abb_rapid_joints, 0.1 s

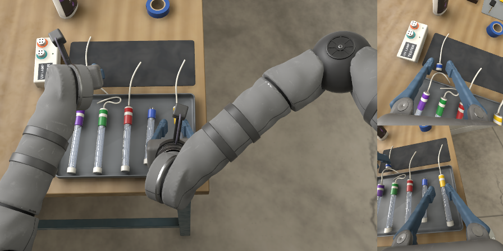R joints 81 -5 -108 96 88 -125 -8, 515 68 51, 65 -26 -72, -38 -93 -1, 28. L joints 58 36 -64 84 -155 71 14, 732 206 50, 60 -13 -79, -21 -98 0, 33. Camera 168 188 903, 36 -16 -92, -41 -91 0
T_ROB_R: MoveAbsJ [81.2,-4.6,-108.4,95.6,87.5,-125.2,-8.4], vmax, fine, tool0;
T_ROB_R: g_MoveTo 28.3;
T_ROB_L: MoveAbsJ [58.5,36.2,-63.9,83.6,-154.9,71.1,14.0], vmax, fine, tool0;
T_ROB_L: g_MoveTo 33.3;

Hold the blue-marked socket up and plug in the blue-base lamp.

T_ROB_R: MoveAbsJ [82.4,-10.1,-104.4,85.6,92.1,-125.3,-12.5], vmax, fine, tool0;
T_ROB_R: g_MoveTo 34.3;
T_ROB_L: MoveAbsJ [57.0,34.4,-63.8,80.1,-155.2,68.0,13.9], vmax, fine, tool0;
